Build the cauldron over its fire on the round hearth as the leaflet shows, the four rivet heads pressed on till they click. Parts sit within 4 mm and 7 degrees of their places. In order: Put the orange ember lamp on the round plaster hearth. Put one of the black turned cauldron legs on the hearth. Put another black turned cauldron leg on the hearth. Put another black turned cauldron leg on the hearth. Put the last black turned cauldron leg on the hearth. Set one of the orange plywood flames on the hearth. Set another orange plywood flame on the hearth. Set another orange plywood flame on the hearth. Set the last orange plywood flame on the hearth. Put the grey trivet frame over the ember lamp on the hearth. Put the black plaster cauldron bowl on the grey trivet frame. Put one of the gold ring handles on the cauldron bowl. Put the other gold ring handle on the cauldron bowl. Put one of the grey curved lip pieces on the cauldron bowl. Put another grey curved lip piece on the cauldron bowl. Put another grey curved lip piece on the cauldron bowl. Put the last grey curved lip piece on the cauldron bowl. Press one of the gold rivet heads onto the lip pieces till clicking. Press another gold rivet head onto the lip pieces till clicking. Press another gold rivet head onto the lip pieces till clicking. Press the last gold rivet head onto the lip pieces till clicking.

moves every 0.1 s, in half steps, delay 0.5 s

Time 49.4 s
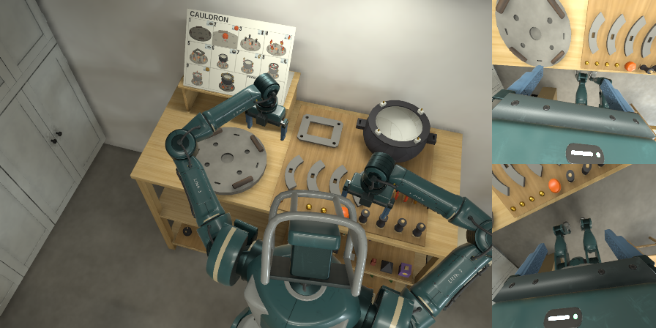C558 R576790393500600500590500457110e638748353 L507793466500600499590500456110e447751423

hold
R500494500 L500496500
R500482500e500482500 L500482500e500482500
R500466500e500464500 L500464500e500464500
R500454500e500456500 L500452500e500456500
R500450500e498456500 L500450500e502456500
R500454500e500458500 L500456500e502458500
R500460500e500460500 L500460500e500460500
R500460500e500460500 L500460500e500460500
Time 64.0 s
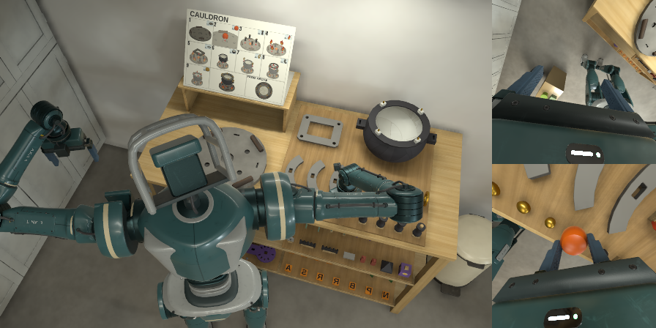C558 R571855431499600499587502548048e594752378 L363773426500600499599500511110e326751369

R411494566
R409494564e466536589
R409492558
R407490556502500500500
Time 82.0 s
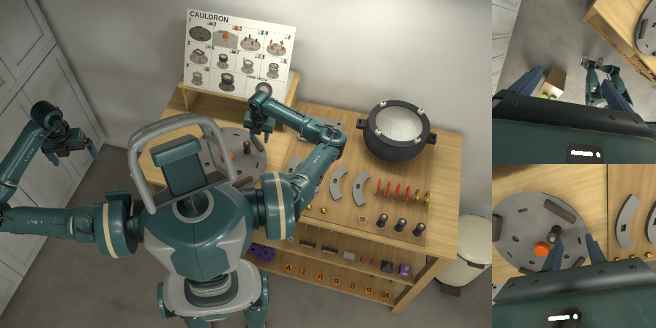C558 R503840493499600499596501472043e559780444 L363773426500600499599500511110e326751369

R595498456500500502500
R594500452
R592500448
R590500446
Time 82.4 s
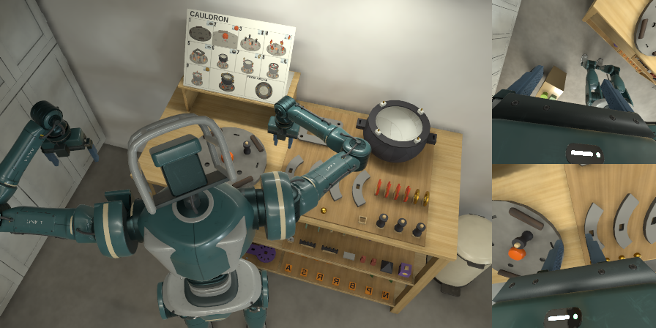C558 R525840486499600499596501472043e575776431 L363773426500600499599500511110e326751369

R589498442
R585498440
R585500436
R583500435
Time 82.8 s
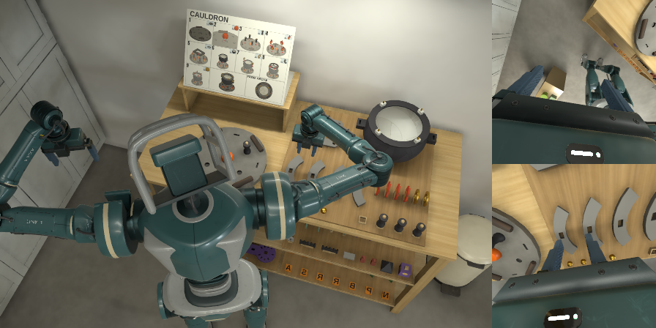C558 R546840476498600500596502472043e587771414 L363773426500600499599500511110e326751369

R578498431
R576498429e502468428
R576498425e496468432
R574498425e492468436
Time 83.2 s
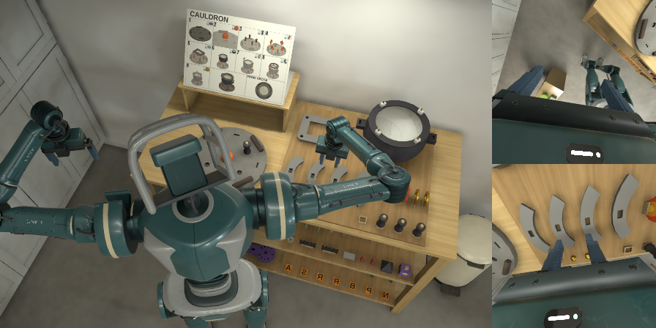C558 R565839463498600500596502472043e593763397 L363773426500600499599500511110e326751369

R572500422
R568502422
R563506420
R558512425
